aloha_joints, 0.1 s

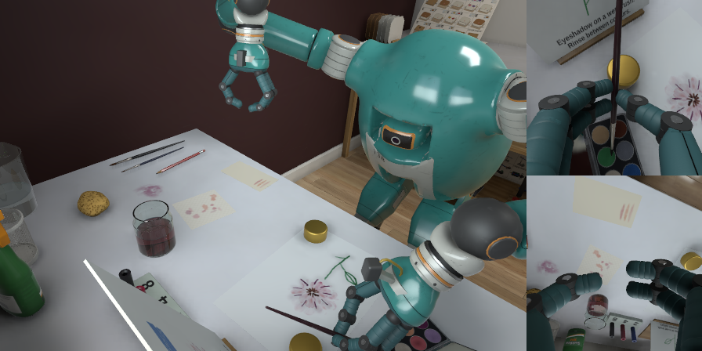R joints 127 85 -63 116 109 -99 -51, 464 -223 211, 12 5 -99, -42 91 0, 22, tips 0 -20 130, 12 19 130, -12 19 131. L joints 95 78 -56 94 -92 55 -88, 667 233 71, 47 -36 -80, -60 -80 1, 1, tips 0 10 145, 12 -9 147, -12 -9 146. Torso joints 311. Base. Camera 966 380 536, -57 -62 -54, -74 67 1
[1.650, 1.356, -0.985, 1.647, -1.600, 0.963, -1.527, 0.01, 0.000, 0.010, 0.145, 0.012, -0.009, 0.147, -0.012, -0.009, 0.146, 2.208, 1.487, -1.100, 2.027, 1.910, -1.721, -0.891, 0.18, 0.000, -0.020, 0.130, 0.012, 0.019, 0.130, -0.012, 0.019, 0.131, 0.311, 0.000, 0.000, 0.000]

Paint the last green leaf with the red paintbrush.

[1.653, 1.356, -0.979, 1.621, -1.580, 0.970, -1.558, 0.00, 0.000, -0.004, 0.139, 0.012, 0.003, 0.141, -0.012, 0.003, 0.141, 2.208, 1.487, -1.100, 2.027, 1.910, -1.720, -0.892, 0.18, 0.000, -0.020, 0.130, 0.012, 0.019, 0.130, -0.012, 0.019, 0.131, 0.311, 0.000, 0.000, 0.000]
